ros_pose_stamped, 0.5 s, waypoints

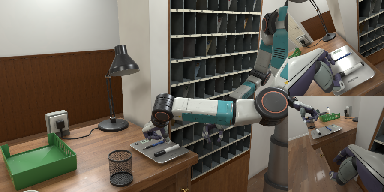R 307 -28 903, -7 69 -72, 99 -2 -12, 29, tips 15 26 122, 21 70 123, 4 70 122, -12 71 120, -28 72 108. L 540 191 990, -23 -22 -95, -71 71 1, 15, tips 17 -24 104, 17 -71 105, 7 -36 87, -9 -31 78, -18 -33 70. Camera 467 1091 1407, 15 -96 -25, -99 -14 -3
right_pose: {position: {x: 0.3066, y: -0.0285, z: 0.9035}, orientation: {x: -0.678, y: -0.631, z: -0.228, w: 0.299}}
right_gripper: {position: 0.0291}
right_thumb: {thumb_x: 0.0149, thumb_y: 0.0260, thumb_z: 0.1217}
right_index: {index_x: 0.0212, index_y: 0.0697, index_z: 0.1226}
right_middle: {middle_x: 0.0039, middle_y: 0.0704, middle_z: 0.1223}
right_ring: {ring_x: -0.0124, ring_y: 0.0711, ring_z: 0.1198}
right_little: {little_x: -0.0277, little_y: 0.0723, little_z: 0.1078}
left_pose: {position: {x: 0.5396, y: 0.1908, z: 0.9902}, orientation: {x: 0.377, y: -0.912, z: 0.058, w: 0.148}}
left_gripper: {position: 0.0148}
left_thumb: {thumb_x: 0.0169, thumb_y: -0.0241, thumb_z: 0.1040}
left_index: {index_x: 0.0171, index_y: -0.0714, index_z: 0.1051}
left_middle: {middle_x: 0.0066, middle_y: -0.0364, middle_z: 0.0871}
left_ring: {ring_x: -0.0086, ring_y: -0.0313, ring_z: 0.0784}
left_little: {little_x: -0.0181, little_y: -0.0326, little_z: 0.0704}

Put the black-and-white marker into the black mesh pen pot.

right_pose: {position: {x: 0.2672, y: -0.0532, z: 0.8209}, orientation: {x: -0.679, y: -0.637, z: -0.209, w: 0.299}}
right_gripper: {position: 0.0297}
right_thumb: {thumb_x: 0.0147, thumb_y: 0.0255, thumb_z: 0.1218}
right_index: {index_x: 0.0212, index_y: 0.0700, index_z: 0.1225}
right_middle: {middle_x: 0.0039, middle_y: 0.0706, middle_z: 0.1223}
right_ring: {ring_x: -0.0124, ring_y: 0.0710, ring_z: 0.1198}
right_little: {little_x: -0.0277, little_y: 0.0725, little_z: 0.1076}
left_pose: {position: {x: 0.5335, y: 0.1830, z: 0.9689}, orientation: {x: 0.380, y: -0.912, z: 0.059, w: 0.145}}
left_gripper: {position: 0.0152}
left_thumb: {thumb_x: 0.0169, thumb_y: -0.0238, thumb_z: 0.1041}
left_index: {index_x: 0.0170, index_y: -0.0716, index_z: 0.1052}
left_middle: {middle_x: 0.0066, middle_y: -0.0365, middle_z: 0.0872}
left_ring: {ring_x: -0.0087, ring_y: -0.0311, ring_z: 0.0782}
left_little: {little_x: -0.0174, little_y: -0.0329, little_z: 0.0710}
